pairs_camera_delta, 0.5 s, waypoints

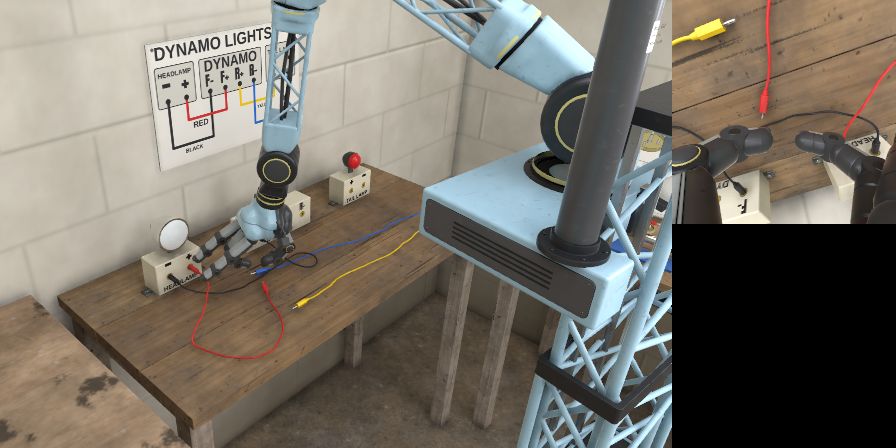R -181 92 1371, -24 79 57, -88 8 -48, 21, tips 0 -23 158, 30 124 158, 0 22 160, -30 124 157. Base. Camera 1692, 3 -87 -50

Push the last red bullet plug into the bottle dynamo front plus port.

position x=+19 y=+27 z=+12 rotation rx=-0.5 ry=+9.9 rz=-3.9 grip=+1 thumb thumb_x=+0 thumb_y=+0 thumb_z=+1 index index_x=+0 index_y=+1 index_z=-1 middle middle_x=+0 middle_y=+0 middle_z=+0 ring ring_x=+0 ring_y=+1 ring_z=-1 | base forward=+0 left=+0 turn_left=+0.0
